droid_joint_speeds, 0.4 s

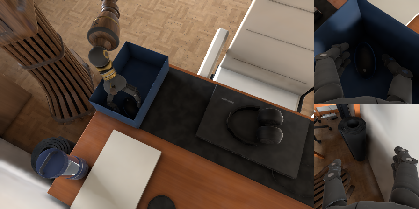R joints -67 45 130 -21 -10 128, 256 -277 -3, 71 32 -63, 47 -88 9, 126, tips 0 -75 145, 23 74 147, 0 74 147, -23 74 147. L joints -23 41 127 11 -63 112, 466 385 54, 66 14 -74, -4 -97 -22, 81, tips 0 48 145, 23 -51 147, 0 -51 147, -23 -50 147. Torso joints 702. Camera 827 432 891, -36 8 -93, 34 94 -5

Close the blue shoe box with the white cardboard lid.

[0.00, 0.00, 0.00, 0.00, 0.00, 0.00, 0.00, 0.000, 0.000, 0.000, 0.000, 0.000, 0.000, 0.000, 0.000, 0.000, 0.000, 0.000, 0.000, 0.05, 0.71, 0.34, 0.32, -0.25, 0.58, 0.34, 0.000, 0.003, -0.002, 0.000, 0.000, 0.000, 0.000, 0.000, 0.000, 0.000, 0.000, 0.000, 0.000]
